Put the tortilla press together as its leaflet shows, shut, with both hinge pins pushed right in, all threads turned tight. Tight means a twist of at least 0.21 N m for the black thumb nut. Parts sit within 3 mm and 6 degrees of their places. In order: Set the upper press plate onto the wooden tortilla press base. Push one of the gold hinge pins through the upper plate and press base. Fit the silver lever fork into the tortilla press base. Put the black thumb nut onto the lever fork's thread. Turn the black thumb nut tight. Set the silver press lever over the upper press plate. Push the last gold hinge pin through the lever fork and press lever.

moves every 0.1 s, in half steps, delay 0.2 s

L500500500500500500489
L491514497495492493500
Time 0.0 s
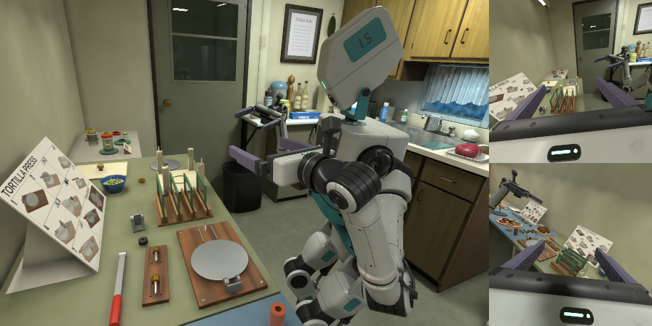C522 R508563517443507418419477554128e566631572 L510550397451507587587495549128e579610351

L475536493488480486470
L460560488481464476500
L445582484475450466479
L439594479470444463500
L440598476468442461481e534430462
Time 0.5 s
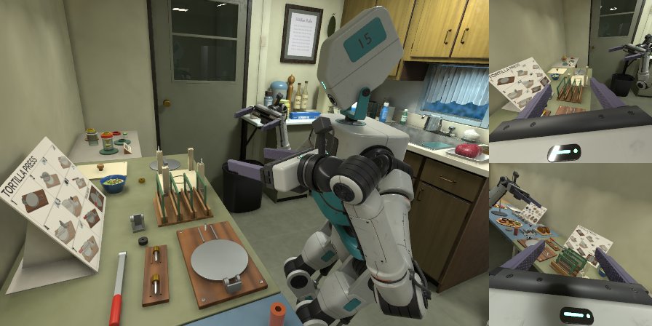C522 R508563517443507418419477554128e566631572 L502562395434528570570490570078e587606347

L448590477472446463500e517414464
L459574479477454470500e491424477
L465564478479460473491e456458496
L470554482483466478500e433488512
L477542487485472481500e435498515
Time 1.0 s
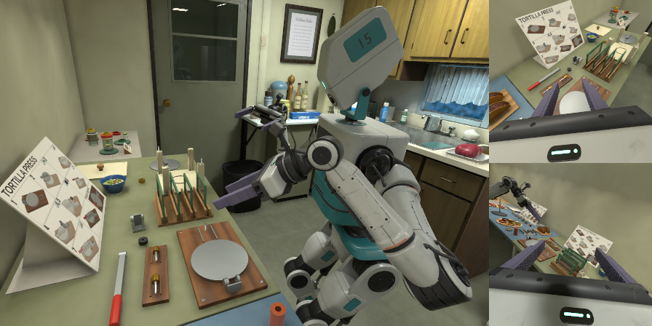C522 R508563517443507418419477554128e566631572 L490583389426561529531494595051e591591340

L487524492490484490500
L496508498
hold
L500500500500500500500
hold
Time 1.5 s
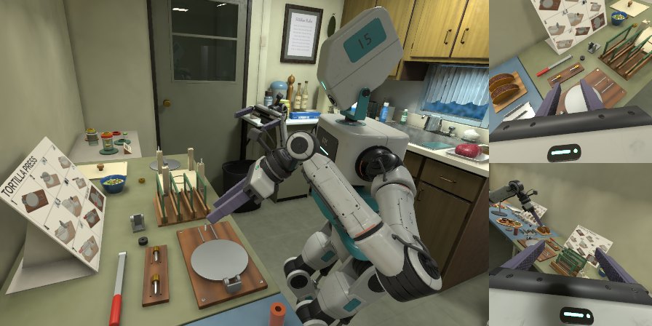C522 R508563517443507418419477554128e566631572 L485591387430570510515500599050e579589342

hold
R500494500e502492499 L500492500e498494501
R500480500e502480499 L500480500e498480501
R500464500e500466500 L500464500e498466501
R500452500e495454503 L500454500e494458502
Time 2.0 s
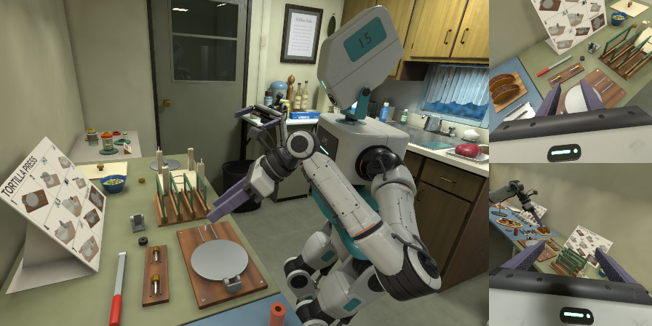C522 R508561517443507418419477554128e566629572 L485589387430571510515500599050e578587342

R500448500e493450507 L500448500e492454503
R500456500e498456504 L500456500e496458501
R500462500e500460500 L500460500e498460501
R500462500e502462499 L500462500e500460500
R500462500e502462499 L500462500e500460500
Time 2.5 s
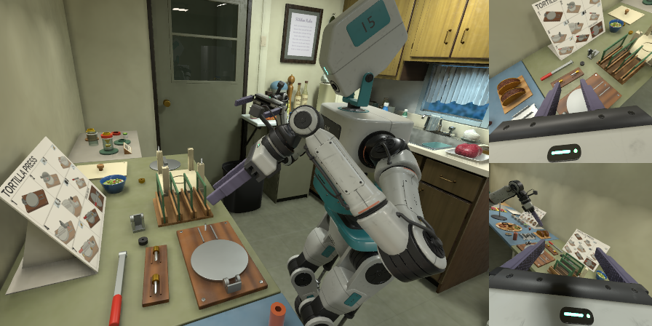C522 R508550517443507418419477554128e565618573 L485577387430571510515500599050e577578343

R500462500e502462499 L500462500e500460500
R500470500e507468493 L500470500e504462499
R500484500e510482490 L500484500e508474497
hold
hold
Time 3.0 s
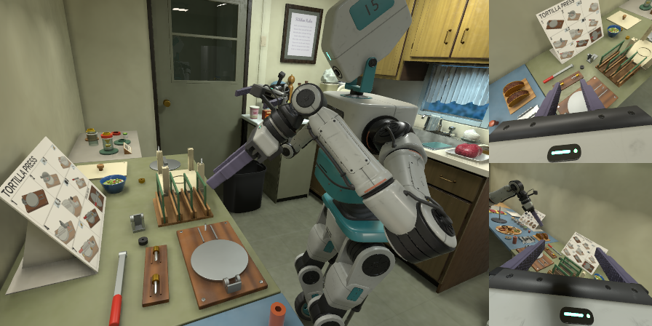C522 R508540517443507418419477554128e565608573 L485568387430571510515500599050e578567342

hold
hold
hold
B500500498
B500500493
B500500485
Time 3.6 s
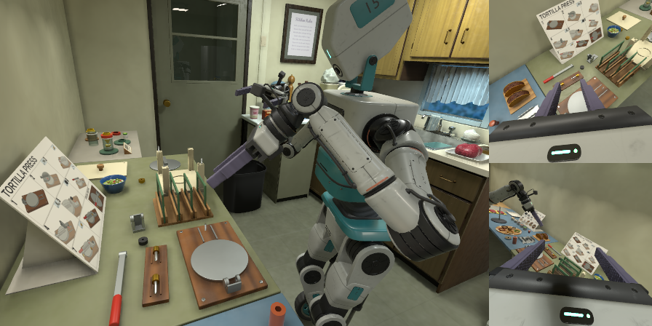C522 R508540517443507418419477554128e566608572 L485568387430571510515500599050e578566342

B500500478
R501500502 B500500472
L499500503 B500500466
B500500459
B500500453
